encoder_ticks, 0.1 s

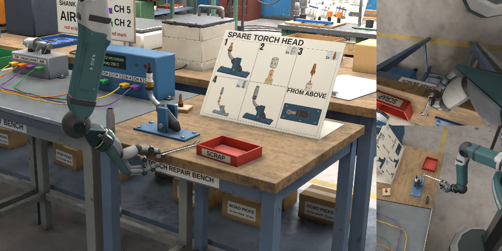R joints 43 93 100 -67 -171, 408 -351 -9, 67 -75 -1, 9 9 -99, 15, tips 15 26 125, 15 67 125, 6 43 74. Torso joints 835. Base. Camera -988 -1070 582, 87 39 -30, 41 -91 1
2536,3110,3190,1289,102,15,15,26,125,15,67,125,6,43,74,835,0,0,2048

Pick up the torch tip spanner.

2495,3116,3219,1254,99,14,15,26,124,16,68,125,6,43,75,835,0,0,2048
